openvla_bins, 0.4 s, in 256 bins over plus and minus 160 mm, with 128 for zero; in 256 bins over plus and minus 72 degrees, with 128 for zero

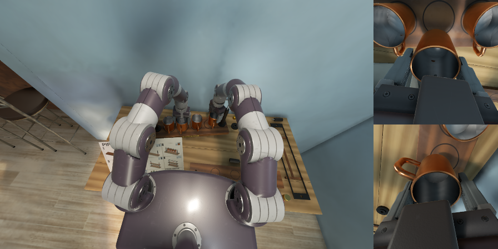R 183 -55 898, 0 55 84, -48 -73 48, 79. L -31 -22 874, -1 55 84, 99 10 -5, 78. Base. Camera 890, 0 -54 -84

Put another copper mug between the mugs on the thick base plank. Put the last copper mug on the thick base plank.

122 127 151 128 116 109 171 129 114 159 128 119 114 170 128 128 128
